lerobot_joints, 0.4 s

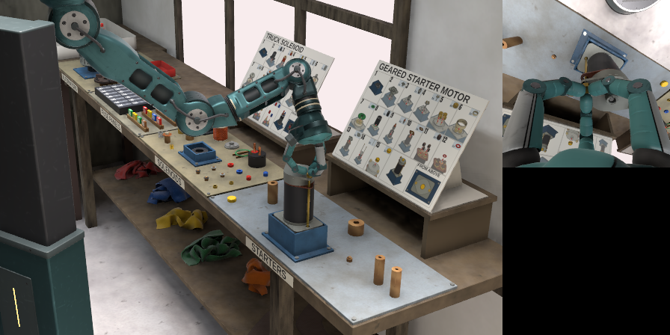R joints 44 41 73 -40 -101 -114, 407 -409 212, 0 0 -100, 54 84 0, 7, tips 0 -10 136, 11 6 137, -11 6 137. Torso joints 827. Base. Camera -1070 -1146 951, 78 48 -40, 52 -85 0
{"j1.pos": 43.9, "j2.pos": 41.1, "j3.pos": 72.8, "j4.pos": -39.8, "j5.pos": -101.3, "j6.pos": -113.7, "grip.pos": 5, "thumb_x.pos": 0.0, "thumb_y.pos": -10.4, "thumb_z.pos": 136.2, "index_x.pos": 10.9, "index_y.pos": 6.3, "index_z.pos": 136.7, "middle_x.pos": -10.5, "middle_y.pos": 6.1, "middle_z.pos": 136.7, "t1.pos": 827.3, "forward.pos": 0.0, "left.pos": 0.0, "turn_left.pos": 0.0}

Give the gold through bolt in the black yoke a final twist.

{"j1.pos": 48.7, "j2.pos": 33.1, "j3.pos": 88.6, "j4.pos": -13.4, "j5.pos": -83.9, "j6.pos": -162.4, "grip.pos": 5, "thumb_x.pos": 0.0, "thumb_y.pos": -12.9, "thumb_z.pos": 137.5, "index_x.pos": 10.6, "index_y.pos": 5.7, "index_z.pos": 136.7, "middle_x.pos": -10.3, "middle_y.pos": 6.1, "middle_z.pos": 136.1, "t1.pos": 827.4, "forward.pos": 0.0, "left.pos": 0.0, "turn_left.pos": 0.0}
